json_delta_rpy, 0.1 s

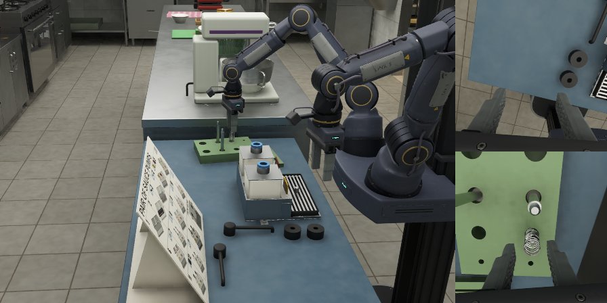R 489 -405 94, 0 0 -100, 26 -96 0, 36. L 340 352 271, 0 0 -100, 17 -98 0, 58. Base. Camera 668 1473 820, -8 -91 -40, -100 8 1

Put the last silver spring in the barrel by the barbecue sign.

{"right": {"position": {"x": 0.2, "y": -0.6, "z": -5.5}}}
